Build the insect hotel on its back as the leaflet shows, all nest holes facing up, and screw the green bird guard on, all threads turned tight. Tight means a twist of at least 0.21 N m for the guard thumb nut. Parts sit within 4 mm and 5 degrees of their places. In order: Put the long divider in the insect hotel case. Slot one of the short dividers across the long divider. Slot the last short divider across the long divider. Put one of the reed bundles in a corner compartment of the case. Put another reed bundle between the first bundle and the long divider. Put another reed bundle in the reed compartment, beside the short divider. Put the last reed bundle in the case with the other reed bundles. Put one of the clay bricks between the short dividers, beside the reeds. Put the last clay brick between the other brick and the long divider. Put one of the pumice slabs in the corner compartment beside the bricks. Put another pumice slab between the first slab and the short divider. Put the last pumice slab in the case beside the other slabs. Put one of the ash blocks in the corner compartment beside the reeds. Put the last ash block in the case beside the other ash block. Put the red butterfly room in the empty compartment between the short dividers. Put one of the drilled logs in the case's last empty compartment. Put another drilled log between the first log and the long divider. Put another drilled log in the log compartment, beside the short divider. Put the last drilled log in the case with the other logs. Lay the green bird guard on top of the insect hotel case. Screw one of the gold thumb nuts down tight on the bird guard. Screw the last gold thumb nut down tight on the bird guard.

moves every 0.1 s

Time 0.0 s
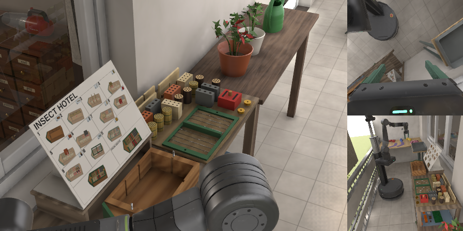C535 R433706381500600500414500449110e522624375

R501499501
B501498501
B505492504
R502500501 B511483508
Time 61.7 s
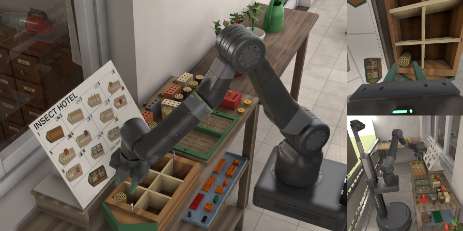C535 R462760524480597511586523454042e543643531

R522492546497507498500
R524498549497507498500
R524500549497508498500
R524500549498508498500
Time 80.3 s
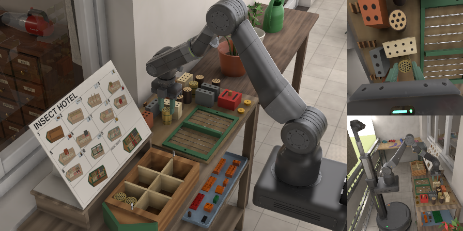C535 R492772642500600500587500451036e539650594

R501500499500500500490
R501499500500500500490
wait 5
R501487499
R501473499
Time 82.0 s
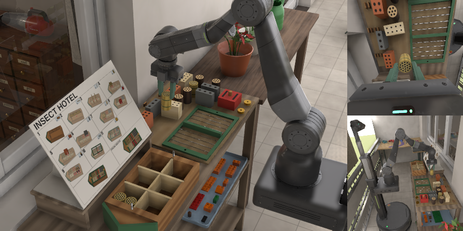C535 R492744626497600502588503452036e556634576

R502500450501500503500
R502499450501499502500
R501499450501499502500
R500499450501499503500
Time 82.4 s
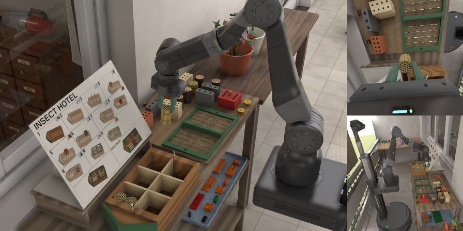C535 R492744601493600504588508453036e562630566

R497500450501499503500
R493500450501500503500
R490499451500500503500
R487499451500499503500
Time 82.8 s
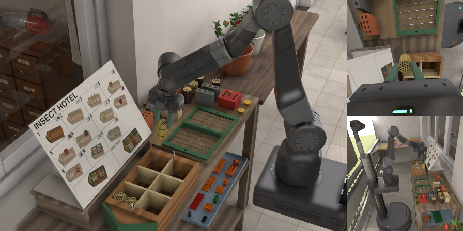C535 R489744579489599506588513453036e565628557

R484499453501499503500
R481500454
R479500455501500502500
R477499455501499503500
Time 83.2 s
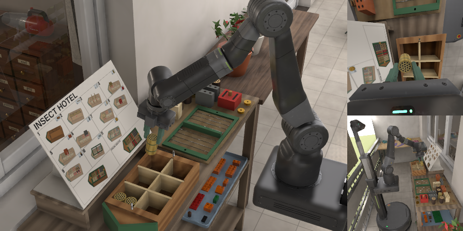C535 R480744558485599508587517454036e562630549

R477499455501499504500
R478499456
R478499457501500503500
R479501459501499503500
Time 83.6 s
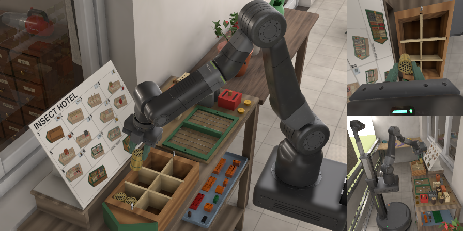C535 R469744539481598510587522455036e556634541

R485507468
R491514480500500502500
R496518492
R500518499
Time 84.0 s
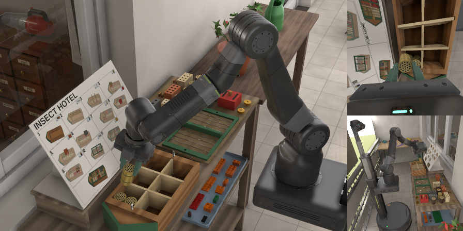C535 R464750528479597511587524456036e550638535

R501510501
hold
hold
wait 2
R501499502
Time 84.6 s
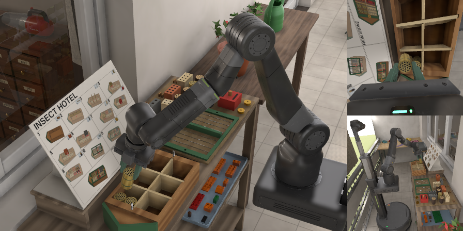C535 R464752529479597511586524456036e548639534

R502499503
hold
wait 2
R501500500
hold
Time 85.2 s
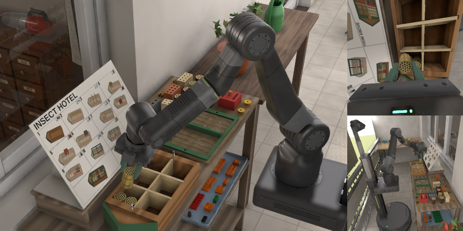C535 R464753529479597511586524456036e548638534

hold
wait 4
R502501500500500500506
R502503500
R501505500
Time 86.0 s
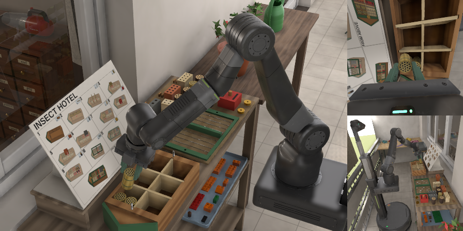C535 R465753529479597511587524456036e548639534

R501507501
R501509501
R501512501
R501518500
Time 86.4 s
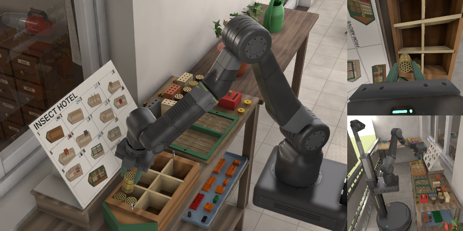C535 R465758529479597511587524456036e546640533

R500524500
R500526501
R501524501
R502517501
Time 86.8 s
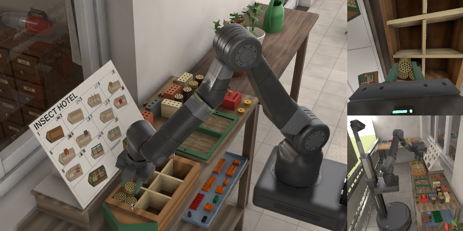C535 R464769529479597511587524456036e540645531

R502509500
R501503500
hold
hold
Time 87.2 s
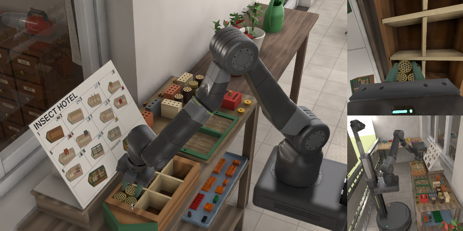C535 R464772529479597511587524456036e538647530

hold
R501499501500500500510
R501499501500500500506
hold
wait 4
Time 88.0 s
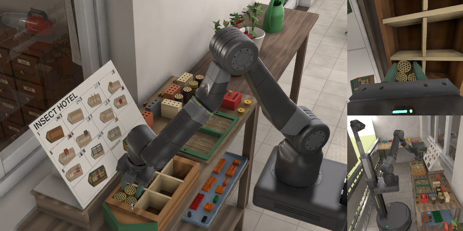C535 R464772529479597511587524456042e538647530

hold
R501497500
R501493500
R502491500
